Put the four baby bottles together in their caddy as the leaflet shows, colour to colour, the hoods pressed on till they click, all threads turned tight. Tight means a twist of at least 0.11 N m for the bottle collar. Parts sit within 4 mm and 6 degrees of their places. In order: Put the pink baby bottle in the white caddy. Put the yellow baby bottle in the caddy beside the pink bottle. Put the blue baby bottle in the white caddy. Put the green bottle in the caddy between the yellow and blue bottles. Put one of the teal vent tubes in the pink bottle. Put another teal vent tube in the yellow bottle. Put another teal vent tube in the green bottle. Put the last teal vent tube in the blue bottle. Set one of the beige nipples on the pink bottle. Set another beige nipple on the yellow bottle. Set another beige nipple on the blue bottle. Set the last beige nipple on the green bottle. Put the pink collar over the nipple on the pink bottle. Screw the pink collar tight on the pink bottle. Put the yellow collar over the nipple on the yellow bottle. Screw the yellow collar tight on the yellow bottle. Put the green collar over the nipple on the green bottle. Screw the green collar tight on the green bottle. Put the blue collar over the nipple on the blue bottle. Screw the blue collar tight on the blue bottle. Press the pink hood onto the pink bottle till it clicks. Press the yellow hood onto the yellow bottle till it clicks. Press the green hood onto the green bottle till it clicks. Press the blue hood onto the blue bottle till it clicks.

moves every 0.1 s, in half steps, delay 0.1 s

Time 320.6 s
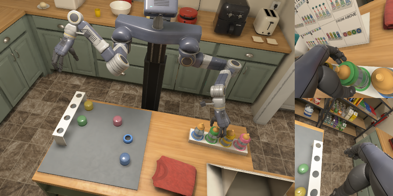C547 R410675468500600500443500418096t515488623i521606624m504606625r487607622l472604602e475669466 L618744422499600500455499589064t515493624i523414625m506414625r490460566l479461559e650701512

L499500502501398498500e468494391
L499500502503398499500t500496500i500503500m500503500e463468393
L498498504503410499500t500494500i500505500m500505500e464444409
L498496504503428499500i500505500e471442434
L498496504503458499500t500495500i500505500m500505500e479464460
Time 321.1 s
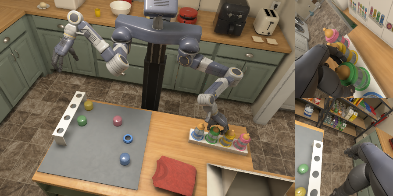C547 R410675468500600500443500418096t515488623i521606624m504606625r487607622l472604602e475669466 L618744422499600499402499518058t515489624i523416625m506417625r490460566l479461559e643695486

L500498504501484498500t500501500i500501500m500505500
Lt500497500i500501500m500501500
Lt501485498i500506499m500504499r500500498l500500499
Lt502474496i499511499m500509498r500500497l500500497
Lt502472494i499514498m500512497r500500497
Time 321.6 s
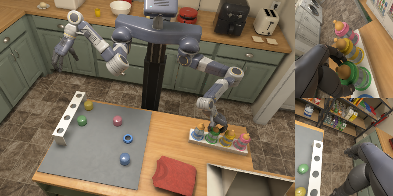C547 R410675468500600500443500418096t515488623i521606624m504606625r487607622l472604602e475669466 L618744423500600500400500499053t515487624i524419625m506420625r490460566l479461559e641691482

L497506501t502472495i499516498m500514497r500500497l501500497e499494497
L499514502500502500500m500515497r500500497e499488497
L499514502500524500500t502473494r500500497l501499498e508466512
L499514502501552503500m500514497r500500497l500500498e516460532
L499514502501576503500e530472560
